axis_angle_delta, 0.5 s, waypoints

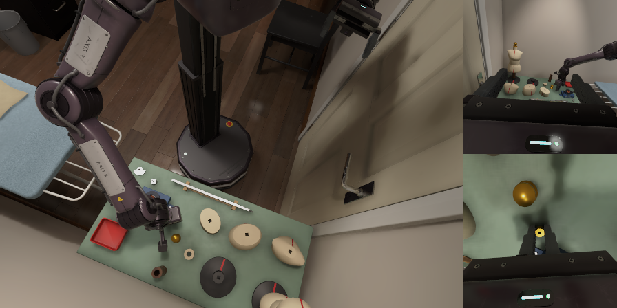R 324 -475 16, 0 0 -100, -39 -92 0, 14. L 326 149 484, 40 -91 -7, -91 -41 10, 110. Base. Camera 500 -417 886, -26 31 -92, 63 77 8

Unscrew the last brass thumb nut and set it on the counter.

right position: 0.0 0.0 -0.1; rotation: -0.56 -0.56 -0.61 0.2; gripper: 2.9
left position: 0.0 0.0 0.0; rotation: -0.72 -0.69 -0.09 0.1
base: 0.0 0.0 0.0
